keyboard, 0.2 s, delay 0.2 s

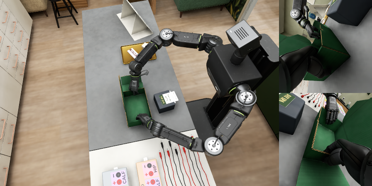R -69 1117 656, 4 100 5, -21 6 -98, 0, tips 9 36 104, 19 42 104, 5 49 105, -9 37 47, -18 34 42. L -34 1122 436, -41 91 5, 30 18 -94, 21, tips 12 -24 103, 18 -58 105, 4 -58 105, -10 -58 103, -23 -58 92. Base. Camera 1156, -4 86 50, 100 4 0

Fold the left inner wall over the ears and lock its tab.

L> x16 thumb 1 -4 -2 index 0 3 -1 middle 0 3 -1
